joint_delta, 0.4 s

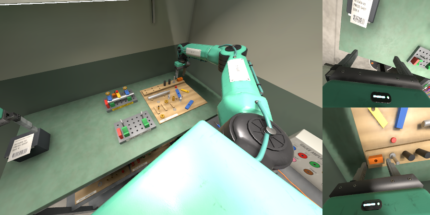R joints 96 62 -113 52 -77 78 0, 630 -690 941, -1 -1 -100, 20 98 -1, 60. L joints 98 48 -87 105 -82 98 -123, 566 237 1093, 0 0 -100, 0 -100 0, 110. Torso joints 651. Base. Head -40 48. Camera 116 -52 1439, 51 -43 -75, -64 -77 0

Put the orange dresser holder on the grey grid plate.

R464494504490508469495500 B500500500
